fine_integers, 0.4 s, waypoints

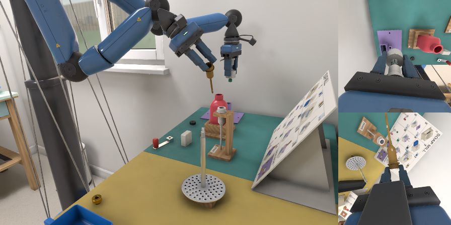R 584 -168 327, 67 -8 -74, 65 53 54, 26. L 676 180 230, 0 0 -100, -53 -85 0, 42. Base. Camera 601 -879 434, -19 92 -35, 98 18 -6
58381,-16799,32745,12067,21128,3741,2566,67643,18048,23024,-30197,8601,39,4203,0,0,0

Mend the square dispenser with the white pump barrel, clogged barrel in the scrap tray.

56777,-27681,30955,17476,17469,5541,1983,67638,18028,23046,-30191,8600,44,3258,-8,8,0
